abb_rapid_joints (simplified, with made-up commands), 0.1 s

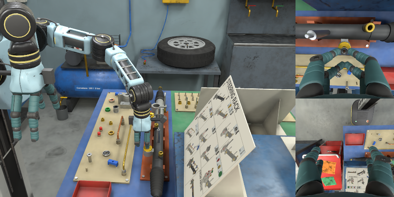R joints 30 121 -5 123 -52 97 116, 308 -362 411, 0 0 -100, 0 100 0, 112, tips 19 -66 131, 19 66 131, -19 66 131, -19 -66 131. L joints 81 -1 -103 57 -92 75 -30, 521 -24 91, 2 3 -100, 1 -100 -3, 14, tips 18 14 131, 19 -16 131, -19 -5 128, -19 6 128. Torso joints 865. Base. Camera 594 -893 757, -5 88 -47, 100 6 0
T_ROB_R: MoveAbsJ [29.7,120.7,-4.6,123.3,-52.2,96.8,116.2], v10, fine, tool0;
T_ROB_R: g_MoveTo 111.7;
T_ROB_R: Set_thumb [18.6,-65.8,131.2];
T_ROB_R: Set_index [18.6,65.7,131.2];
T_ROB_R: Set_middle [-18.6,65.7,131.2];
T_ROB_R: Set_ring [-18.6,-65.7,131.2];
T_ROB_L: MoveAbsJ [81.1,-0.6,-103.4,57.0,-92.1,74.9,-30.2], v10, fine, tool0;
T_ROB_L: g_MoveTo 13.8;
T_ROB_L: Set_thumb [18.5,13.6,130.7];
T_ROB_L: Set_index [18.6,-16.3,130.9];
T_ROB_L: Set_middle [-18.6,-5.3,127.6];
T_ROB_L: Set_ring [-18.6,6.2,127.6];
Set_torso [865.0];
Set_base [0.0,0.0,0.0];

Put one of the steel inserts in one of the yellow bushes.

T_ROB_L: MoveAbsJ [80.6,-0.9,-103.6,56.4,-92.3,74.6,-30.4], v30, fine, tool0;
T_ROB_L: g_MoveTo 0.1;
T_ROB_L: Set_thumb [18.5,0.8,125.8];
T_ROB_L: Set_index [18.6,4.5,121.9];
T_ROB_L: Set_middle [-18.6,4.9,122.1];
T_ROB_L: Set_ring [-18.6,-3.4,123.1];
